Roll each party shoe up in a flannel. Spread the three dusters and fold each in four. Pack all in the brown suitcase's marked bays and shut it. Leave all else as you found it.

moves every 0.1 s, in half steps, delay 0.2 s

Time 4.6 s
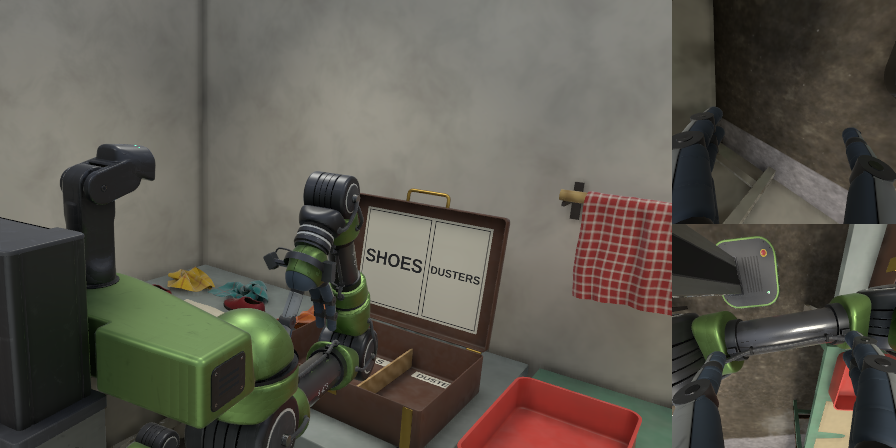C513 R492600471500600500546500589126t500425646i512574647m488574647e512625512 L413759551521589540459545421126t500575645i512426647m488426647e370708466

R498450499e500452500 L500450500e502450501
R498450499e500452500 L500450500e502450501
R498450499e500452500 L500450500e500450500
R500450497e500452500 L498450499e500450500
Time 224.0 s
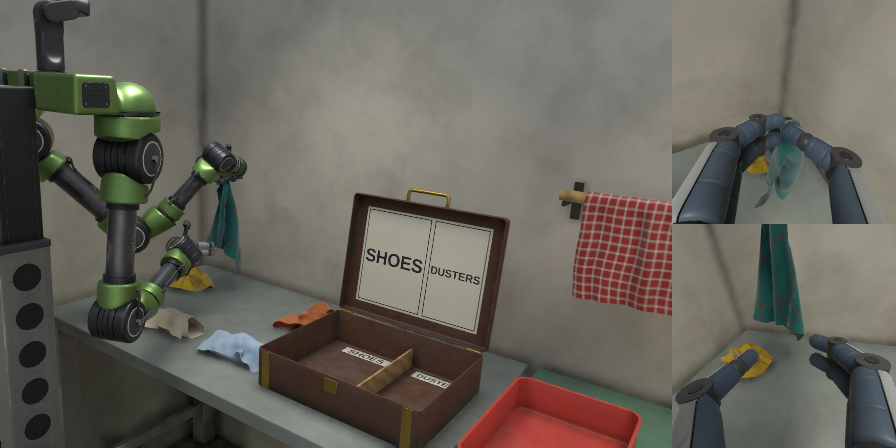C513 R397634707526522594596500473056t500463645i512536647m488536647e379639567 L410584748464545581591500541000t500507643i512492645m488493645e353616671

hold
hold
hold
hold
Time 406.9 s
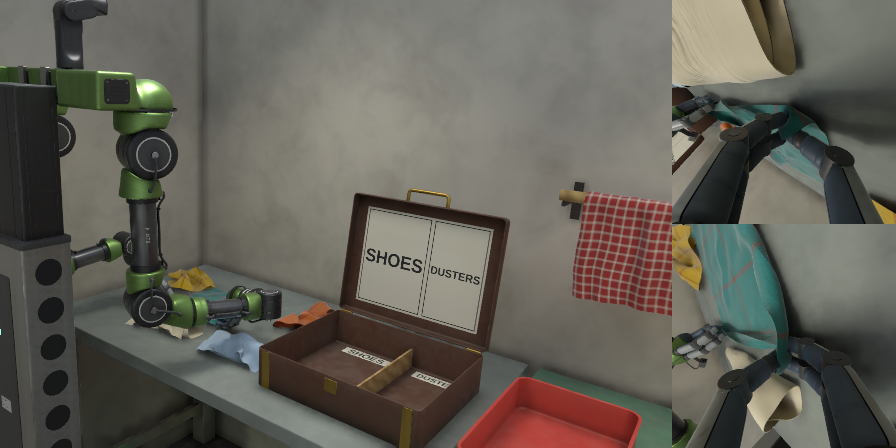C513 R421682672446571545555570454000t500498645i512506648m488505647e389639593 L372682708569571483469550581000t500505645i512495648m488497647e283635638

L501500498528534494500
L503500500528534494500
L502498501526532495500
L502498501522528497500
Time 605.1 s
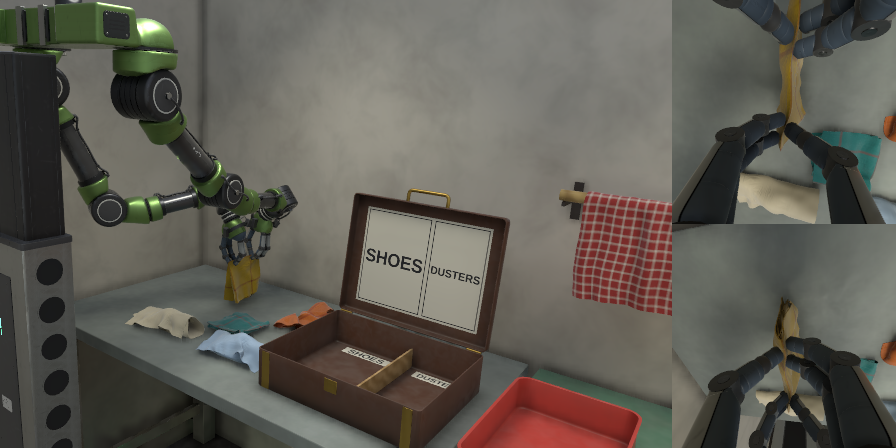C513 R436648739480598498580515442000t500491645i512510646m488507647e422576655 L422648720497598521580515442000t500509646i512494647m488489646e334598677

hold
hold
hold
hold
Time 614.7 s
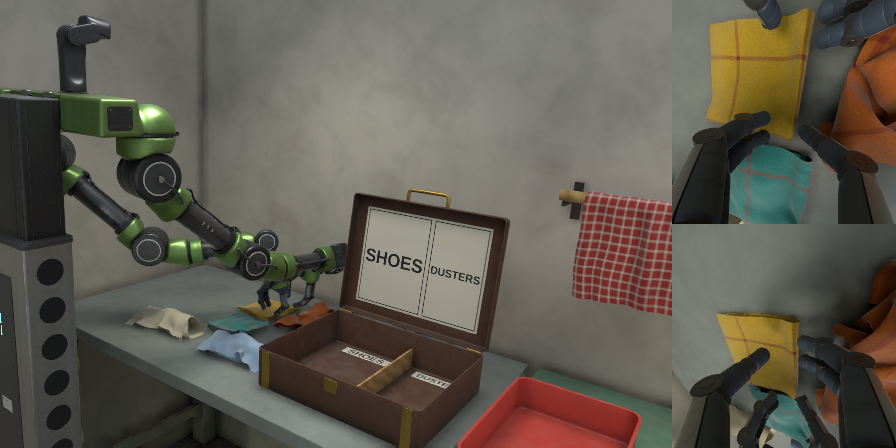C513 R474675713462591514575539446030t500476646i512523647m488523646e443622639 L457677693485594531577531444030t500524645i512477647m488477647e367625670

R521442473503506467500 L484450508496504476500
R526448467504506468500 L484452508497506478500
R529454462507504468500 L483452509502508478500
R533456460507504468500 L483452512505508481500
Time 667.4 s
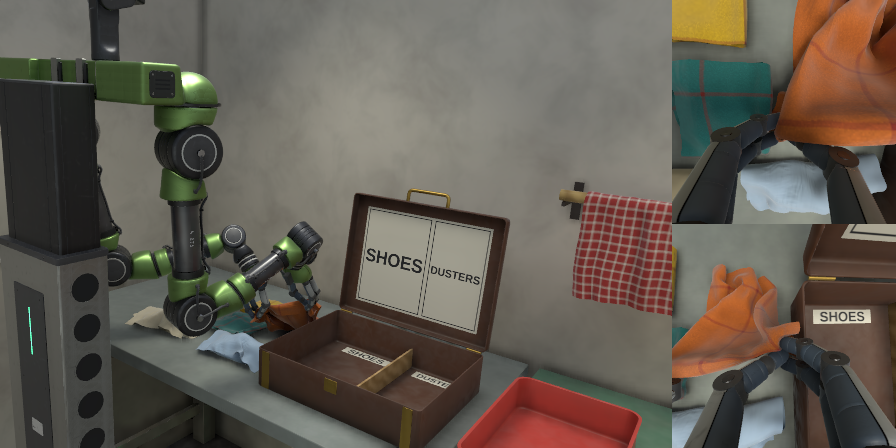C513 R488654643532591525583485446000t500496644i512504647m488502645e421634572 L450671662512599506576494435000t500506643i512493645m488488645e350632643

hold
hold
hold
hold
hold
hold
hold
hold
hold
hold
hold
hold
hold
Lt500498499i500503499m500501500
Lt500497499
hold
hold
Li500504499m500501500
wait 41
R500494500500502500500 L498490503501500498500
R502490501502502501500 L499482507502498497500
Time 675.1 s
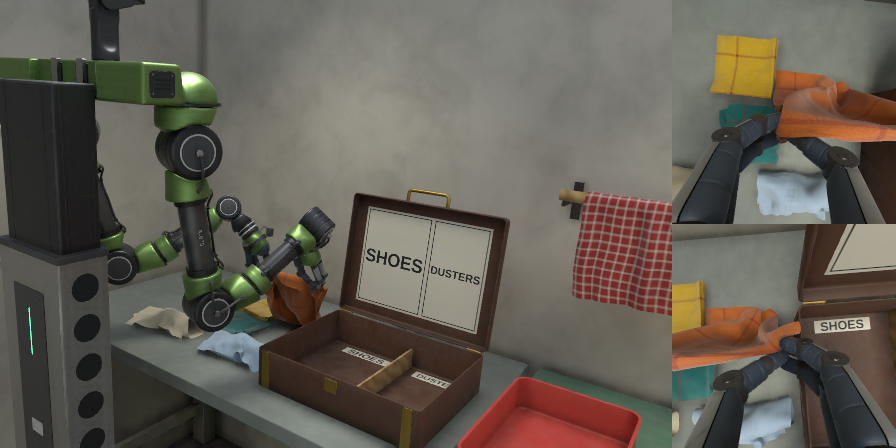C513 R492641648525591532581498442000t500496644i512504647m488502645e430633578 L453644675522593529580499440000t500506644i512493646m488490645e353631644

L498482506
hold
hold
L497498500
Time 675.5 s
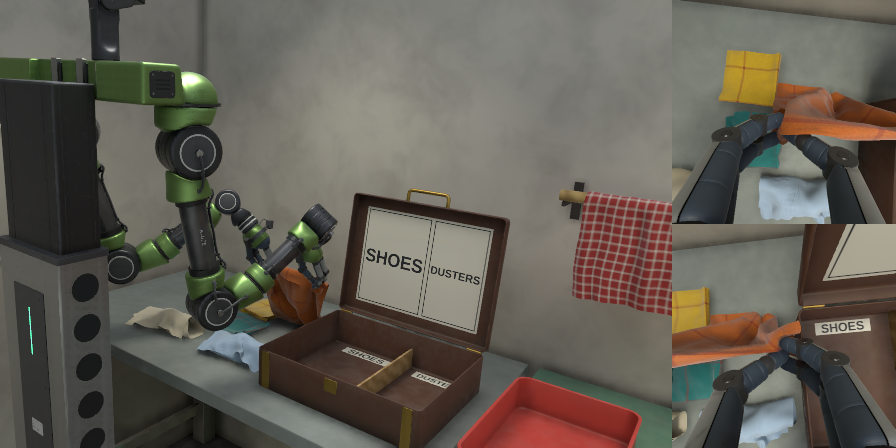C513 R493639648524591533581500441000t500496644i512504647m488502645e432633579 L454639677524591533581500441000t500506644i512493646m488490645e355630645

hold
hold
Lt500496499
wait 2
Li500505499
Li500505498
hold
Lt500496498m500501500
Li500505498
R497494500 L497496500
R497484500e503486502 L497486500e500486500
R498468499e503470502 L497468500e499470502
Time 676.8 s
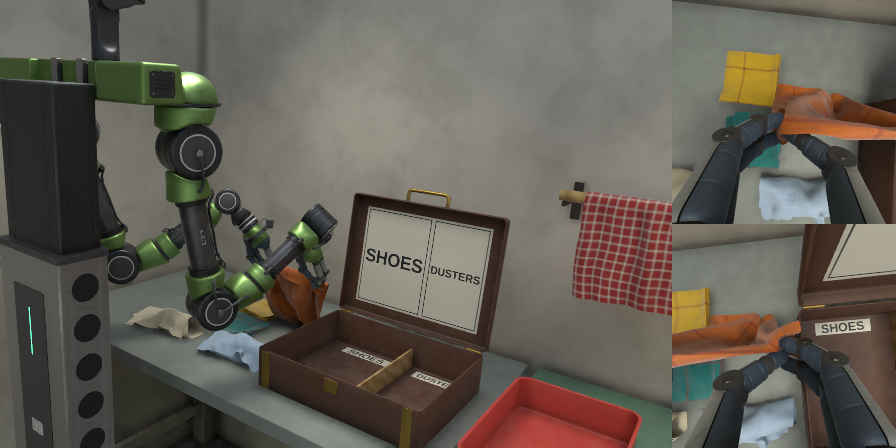C513 R493639648524591533581500441000t500496644i512504647m488502645e432633579 L454639677524591533581500441000t500506644i512493646m488490645e355630645

R498452499e503454502 L497452500e500454500
R498438499e506448505 L496438499e503448502
R498436499e506446505 L497436498e504446501
R498438499e506446505 L498438499e503446502
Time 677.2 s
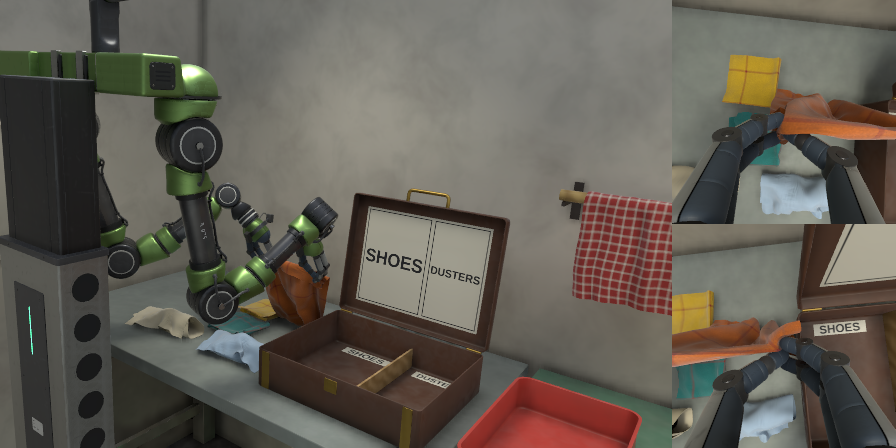C513 R493633649524591533581500441000t500496644i512504647m488502645e432629580 L454633677524591533581500441000t500506644i512493646m488490645e355626645

R497444498e502446501 L498444499e502448501
R496448499e502448501 L497448500e500448500
R496450499e500448500 L496452499e497450500
R497448500e502448501 L496448499e499450502
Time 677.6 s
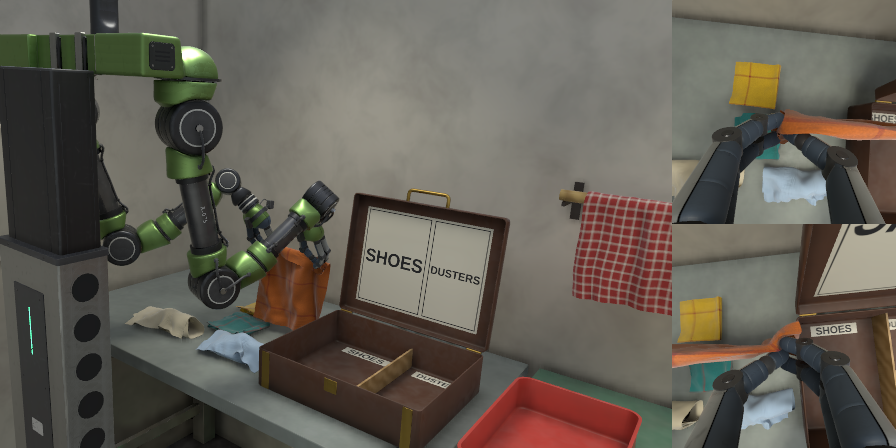C513 R493623649524591533581500441000t500496644i512504647m488502645e433619580 L454623677524591533581500441000t500506644i512493646m488490645e356617645

R498448499e502448501 L497450500e497450500
R498448499e502448501 L497448500e500448500
R498454499e498448499 L497454500e496450499
R497466500e495454496 L498466499e494456498
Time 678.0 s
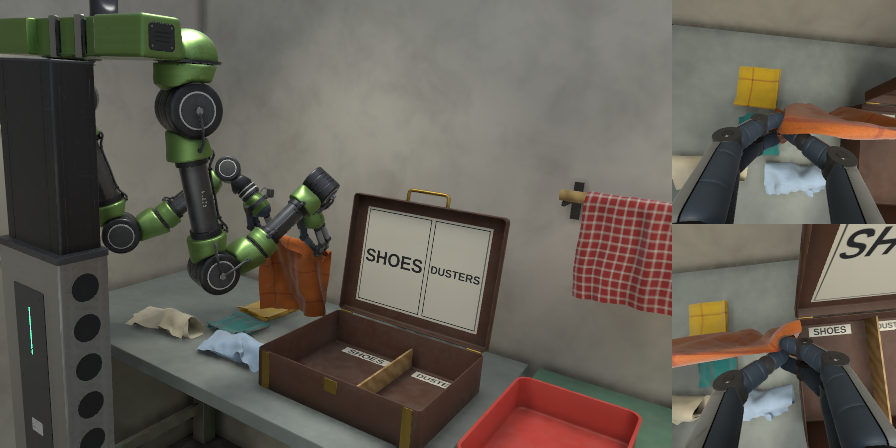C513 R493614649524591533581500441000t500496644i512504647m488502645e433611580 L454614677524591533581500441000t500506644i512493646m488490645e355608645

hold
hold
hold
R498496499
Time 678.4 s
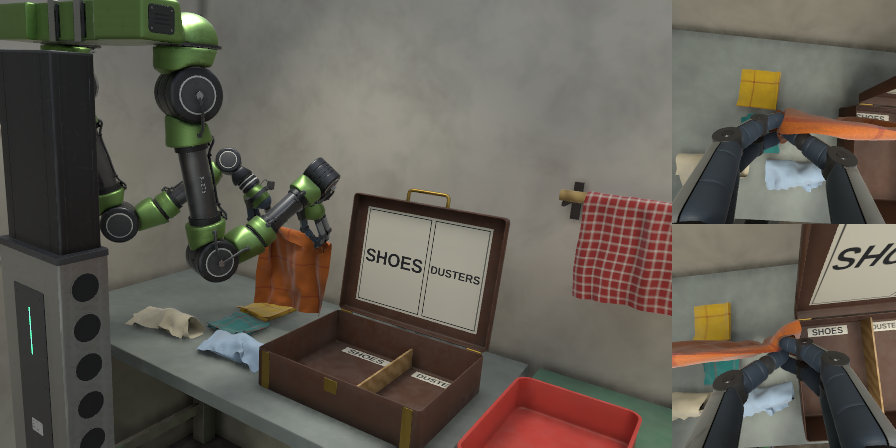C513 R493609649524591533581500441000t500496644i512504647m488502645e432603580 L454609677524591533581500441000t500506644i512493646m488490645e355600645

L497496500
hold
hold
hold
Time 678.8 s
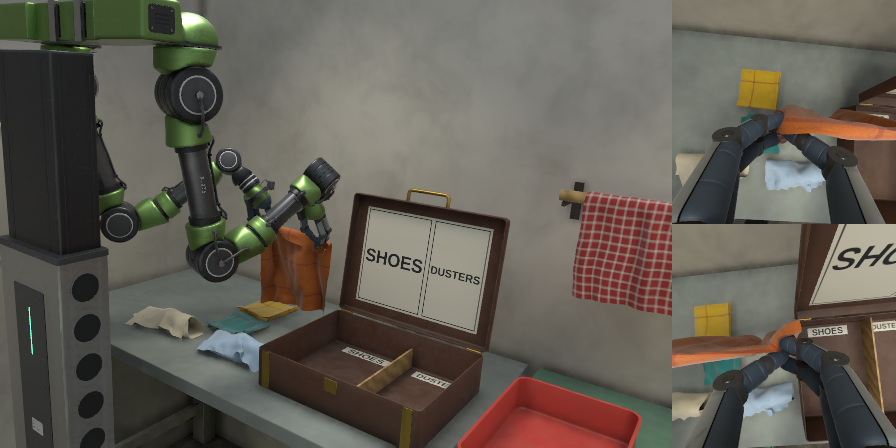C513 R493609649524591533581500441000t500496644i512504647m488502645e432603579 L454609677524591533581500441000t500506644i512493646m488490645e355600645

hold
hold
hold
hold
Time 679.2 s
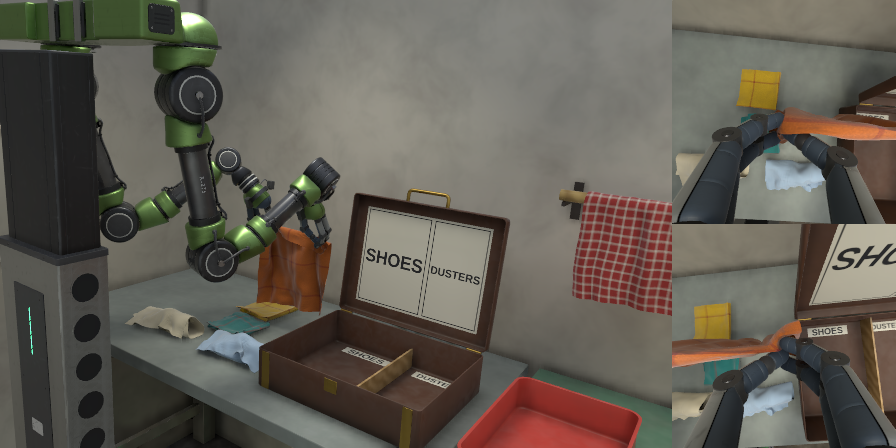C513 R493609649524591533581500441000t500496644i512504647m488502645e432603579 L454609677524591533581500441000t500506644i512493646m488490645e355600645

hold
hold
hold
hold
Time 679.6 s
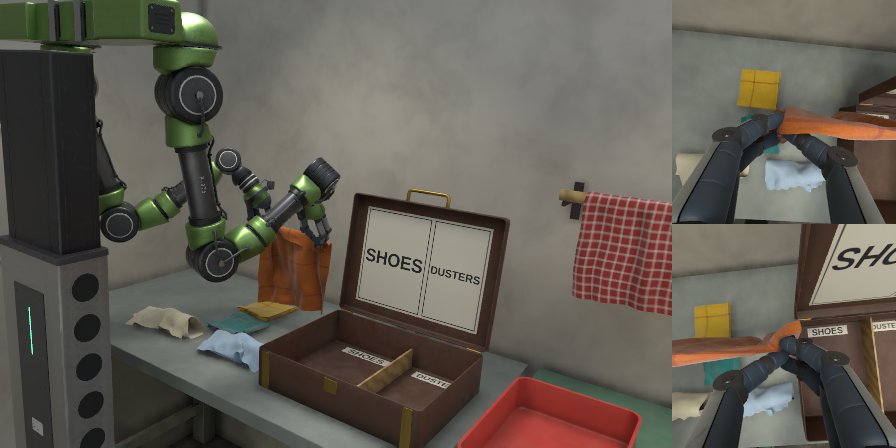C513 R493609649524591533581500441000t500496644i512504647m488502645e432603579 L454609677524591533581500441000t500506644i512493646m488490645e355600645

B500502500
B500511500
L496498499 B500526500
B500541500
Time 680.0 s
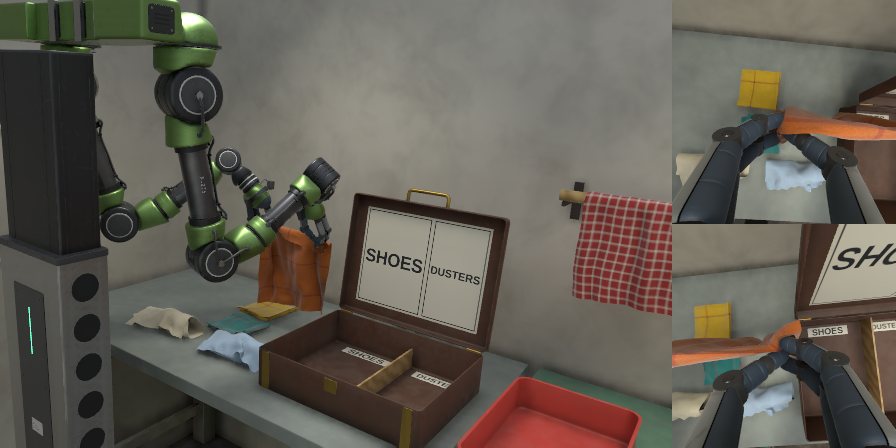C513 R493609649524591533581500441000t500496644i512504647m488502645e432603580 L454609677524591533581500441000t500506644i512493646m488490645e355600645

B500551499
B500556499
B501555500
B501548500
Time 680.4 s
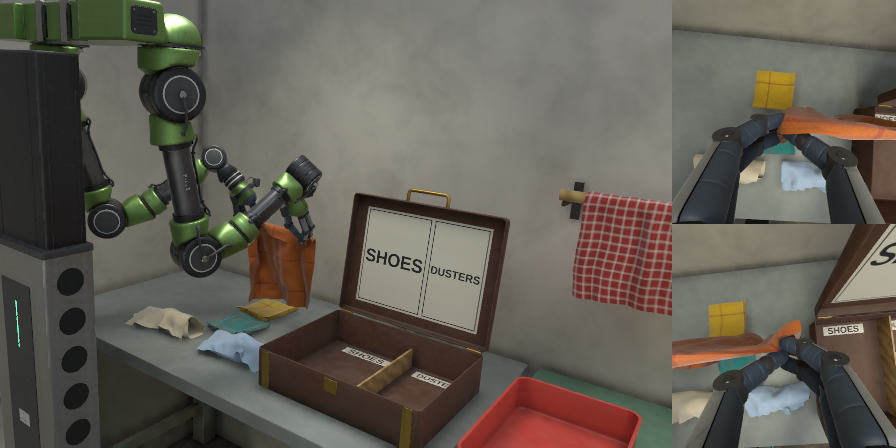C513 R478609659524591533581500441000t500496644i512504647m488502645e419603588 L439609688524591533581500441000t500506644i512493646m488490645e342600654

L509500492500500500500 B500535500
B500519500
hold
R507502491
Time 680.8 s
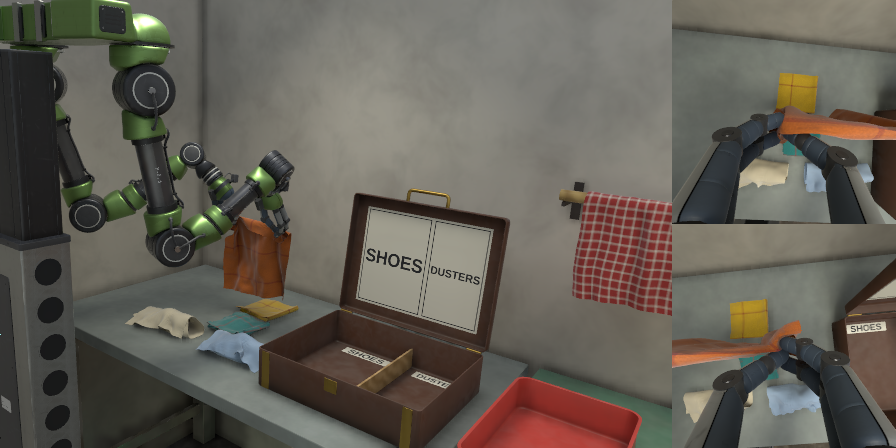C513 R462608671525591533581499441000t500496644i512504647m488502645e403603601 L423609700525591532581499441000t500506644i512493646m488490645e326600666

hold
hold
hold
hold
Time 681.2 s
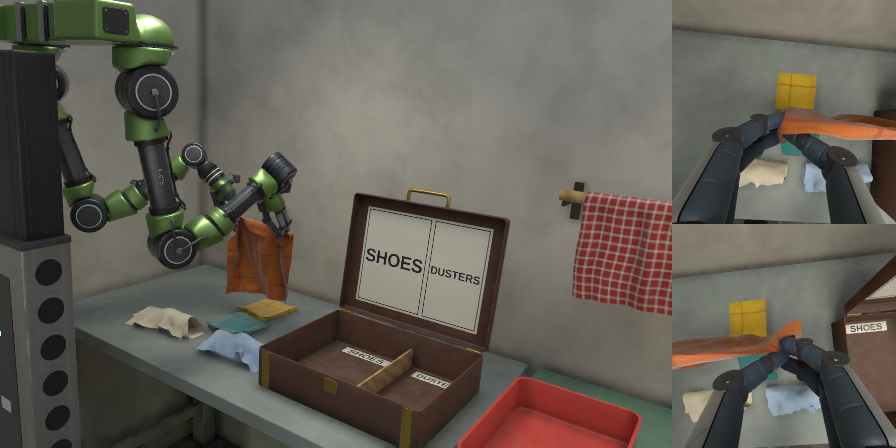C513 R464609670524591533581500441000t500496644i512504647m488502645e402603601 L425609698524591533581500441000t500506644i512493646m488490645e325600667

B500500500
hold
hold
R493498509 L491498508
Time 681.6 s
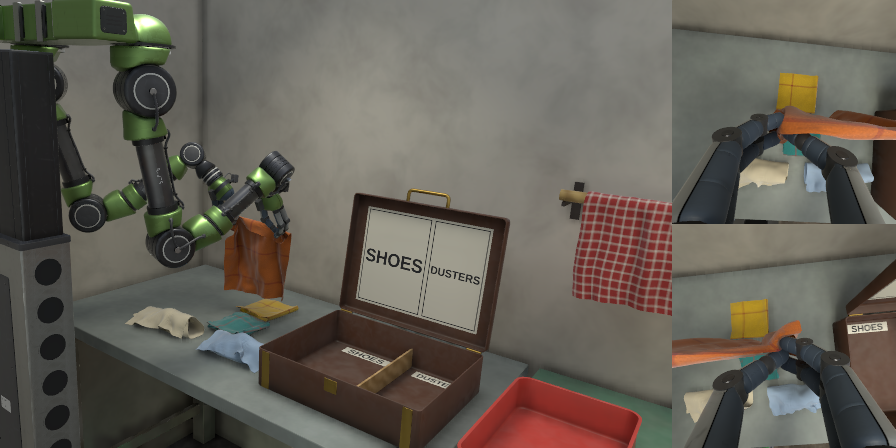C513 R463609671524591533581500441000t500496644i512504647m488502645e402603601 L423609699524591533581499441000t500506644i512493646m488490645e325600667

R480498523 L479500524
R468498538 L468500538
R463498545498498499500 L465500546
R462498549 L462498549
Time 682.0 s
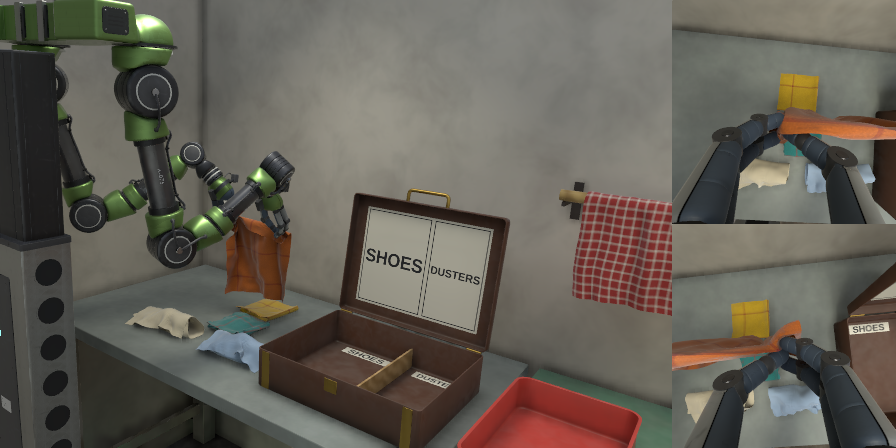C513 R462609673524591533581500441000t500496644i512504647m488502645e402603602 L423609701524591533581500441000t500506644i512493646m488490645e324600667

R464498553 L461498553
R463498557 L462498556
R462498562 L462500562
R460498565 L461500566
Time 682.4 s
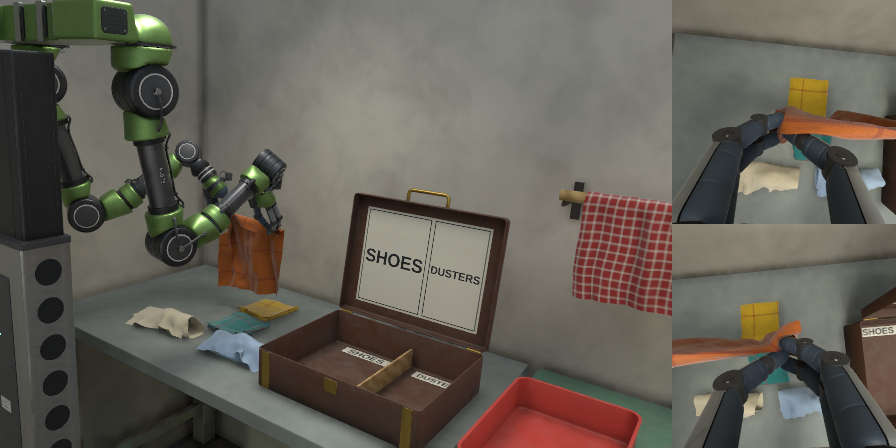C513 R456609682524591532581499442000t500496644i512504647m488502645e401603603 L416609710524591533581499441000t500506644i512493646m488490645e321601668

R459500569 L461500571
R461498573 L460498575
R463498575 L461498576
R464498576 L463498577
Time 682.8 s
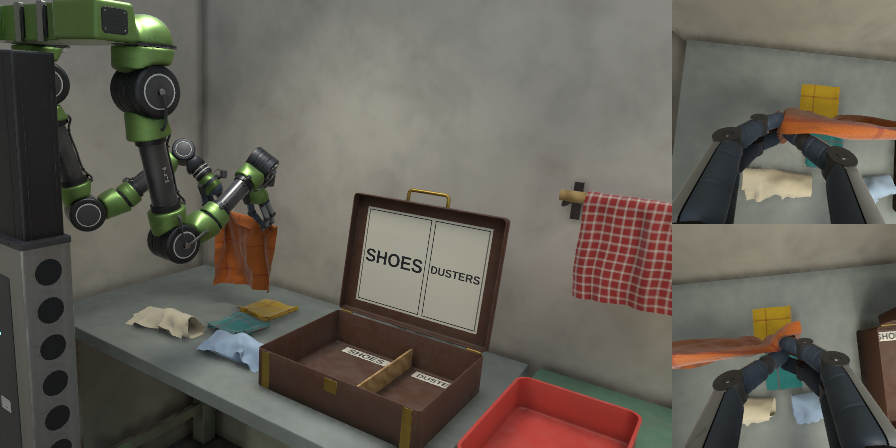C513 R449609693524591532581499442000t500496644i512504647m488502645e402602607 L410609721524591532581499441000t500506644i512493646m488490645e320601671

R464500579 L464500579
R466500580 L466500580502498501500
R467500578 L469498580
R470498581 L469500580
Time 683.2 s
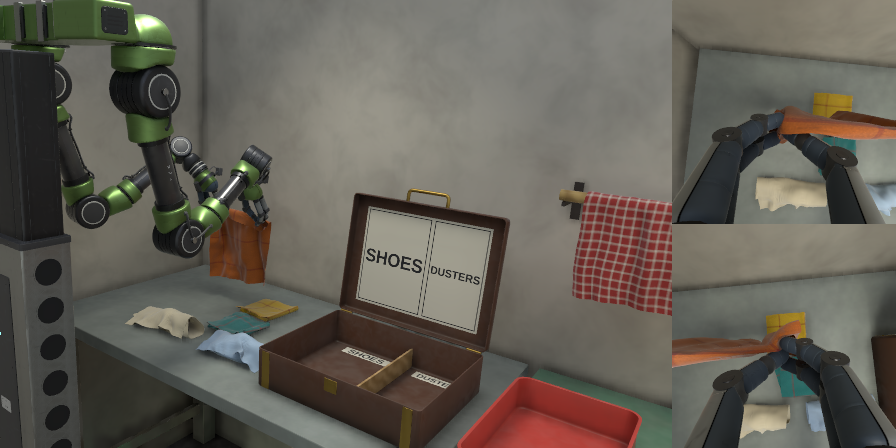C513 R443609707524591532581499442000t500496644i512504647m488502645e404601614 L404609735524591532581499441000t500506644i512493646m488490645e320600676

R473500580 L470500581
R475502582 L474502583
R476504583 L476504583
R479504583 L481506584
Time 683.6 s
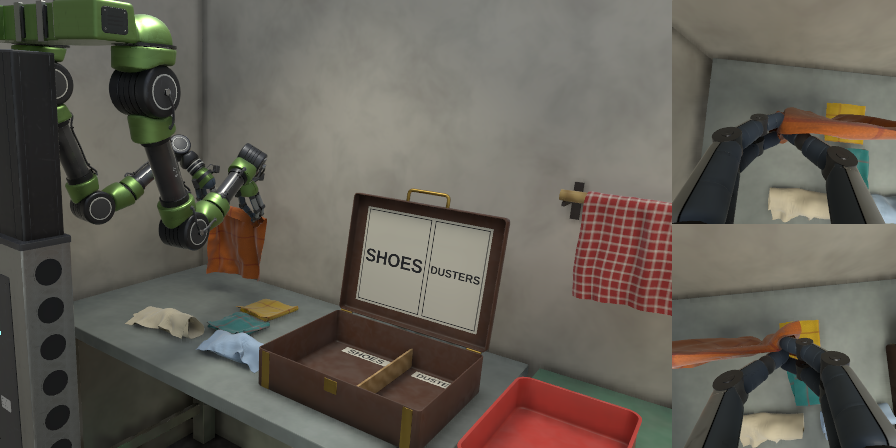C513 R438609721524591532581499442000t500496644i512504647m488502645e405598623 L399610750524591533581500442000t500506644i512493646m488490645e321598682

R483506581 L483506581
R488506577 L488508577
R492508572 L491508574
R497508566 L496508568
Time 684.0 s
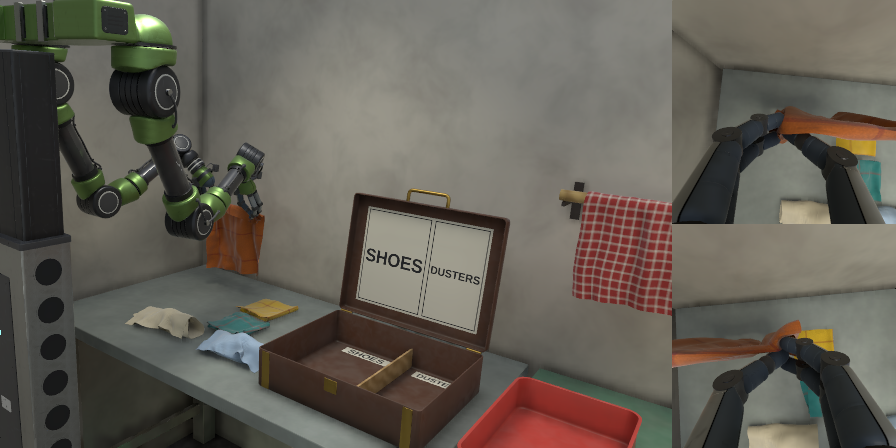C513 R435611736524591532581499441000t500496644i512504647m488502645e406594633 L396611764524591533581500442000t500506644i512493646m488490645e323595690

R499510560 L498510562
R504514554 L503514555
R505518549 L505516549
R508520542 L507518543
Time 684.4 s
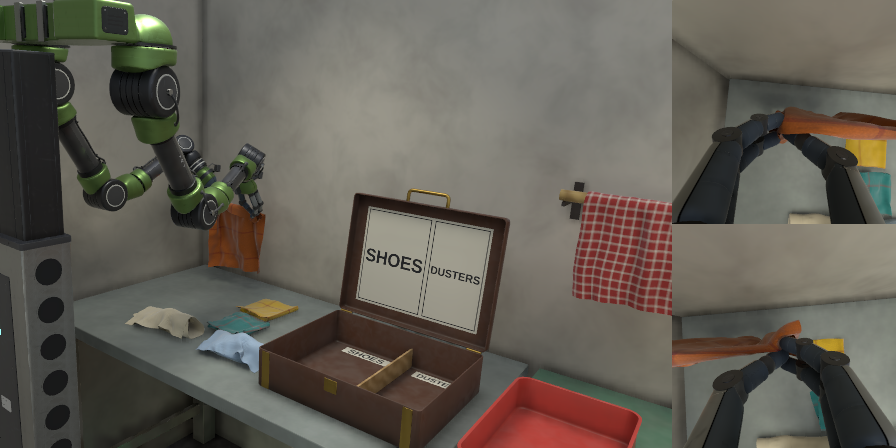C513 R434613748524591532581499442000t500496644i512504647m488502645e407589641 L395613777524591533581500442000t500506644i512493646m488490645e325592698

R509518535 L507518536
R507512523 L506512522
hold
hold
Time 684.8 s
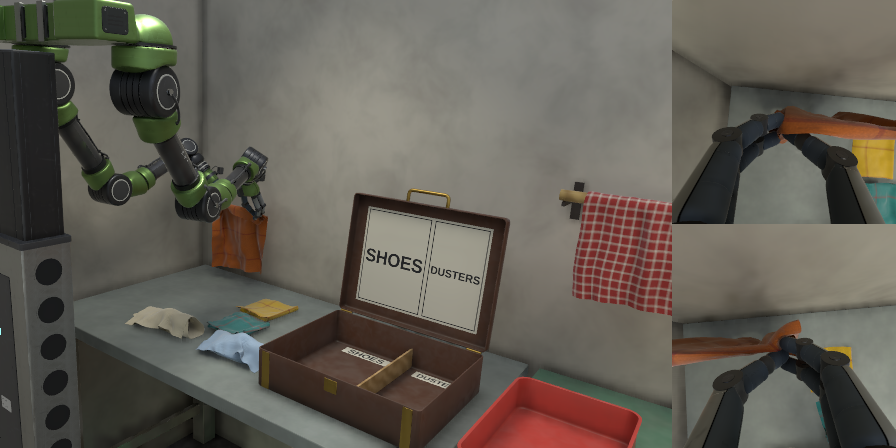C513 R436616756524591532581499442000t500496644i512504647m488502645e409585647 L396617784524591533581500442000t500506644i512493646m488490645e327588703

hold
hold
hold
hold
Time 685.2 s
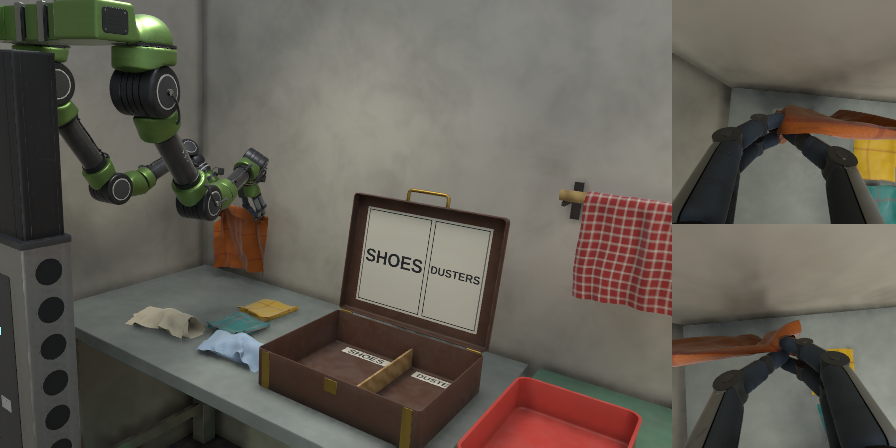C513 R436617757524591533581499442000t500496644i512504647m488502645e409584648 L397617785524591533581500442000t500506644i512493646m488490645e327588704

hold
hold
R501498496 L502498497
hold
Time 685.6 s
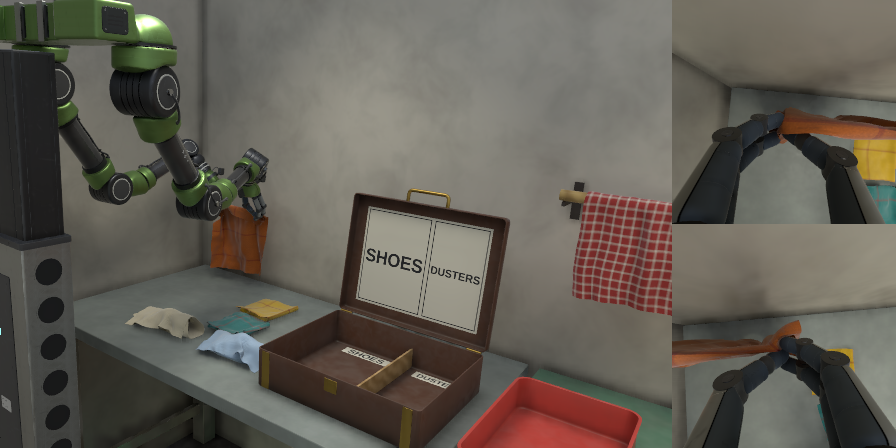C513 R436617757524591533581499442000t500496644i512504647m488502645e409584648 L397617785524591533581500442000t500506644i512493646m488490645e327588704

hold
R501498496 L501498496
hold
hold
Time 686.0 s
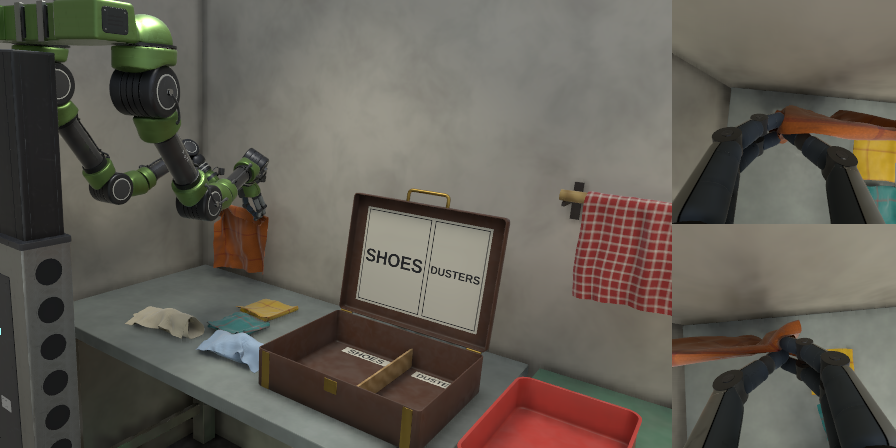C513 R436617757524591533581499442000t500496644i512504647m488502645e409584648 L397617785524591533581500442000t500506644i512493646m488490645e327588704

hold
hold
hold
hold
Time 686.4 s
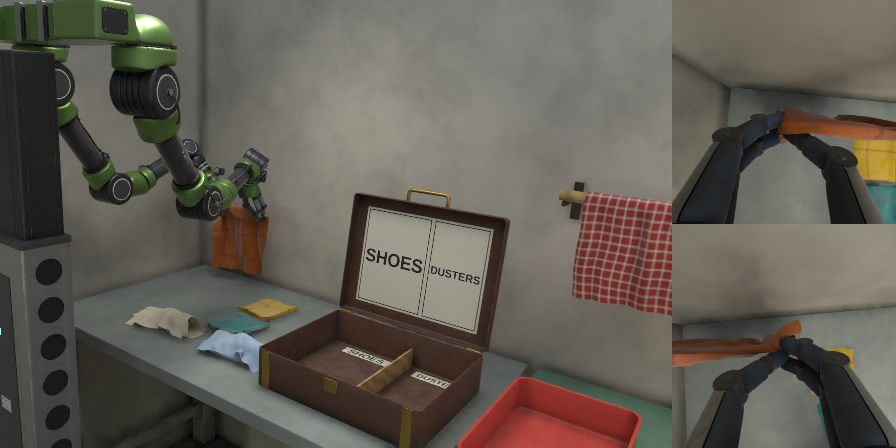C513 R436617757524591533581499442000t500496644i512504647m488502645e409584648 L397617785524591533581500442000t500506644i512493646m488490645e327588704

hold
hold
hold
hold
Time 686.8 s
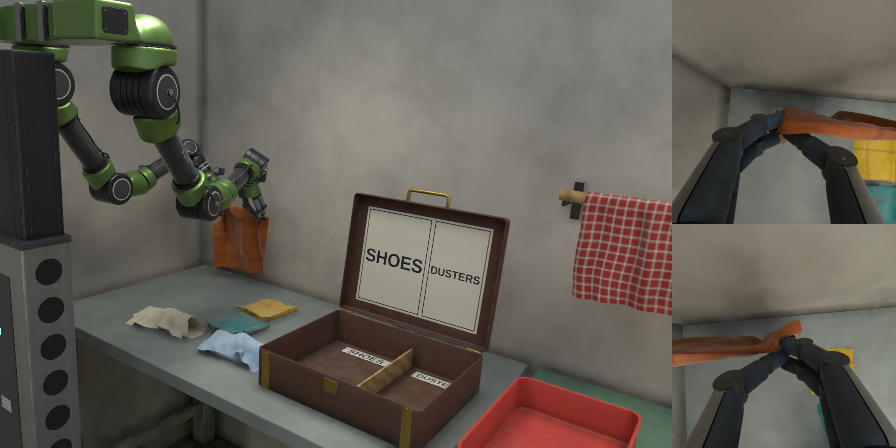C513 R436617757524591533581499442000t500496644i512504647m488502645e409584648 L397617785524591533581500442000t500506644i512493646m488490645e327588704

hold
hold
hold
hold
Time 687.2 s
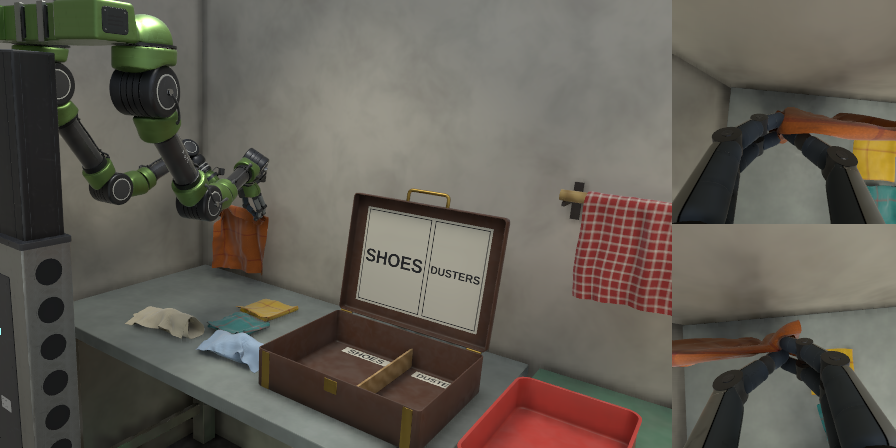C513 R436617757524591533581499442000t500496644i512504647m488502645e409584648 L397617785524591533581500442000t500506644i512493646m488490645e327588704

hold
hold
hold
hold
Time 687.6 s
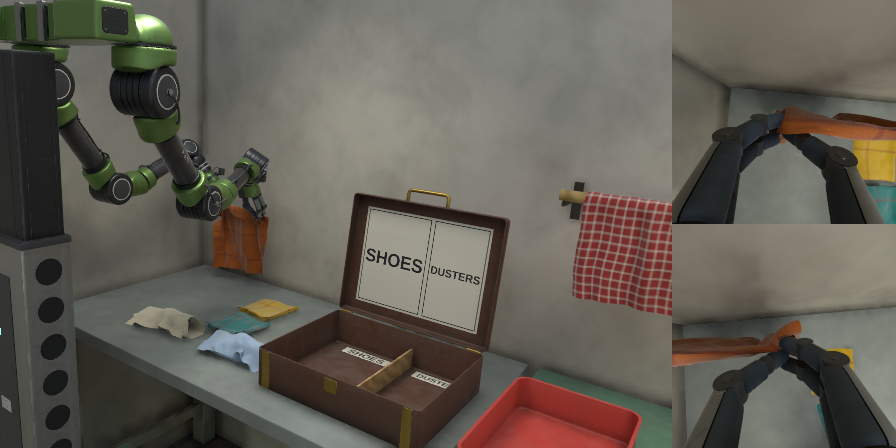C513 R436617757524591533581499442000t500496644i512504647m488502645e409584648 L397617785524591533581500442000t500506644i512493646m488490645e327588704

hold
hold
hold
hold
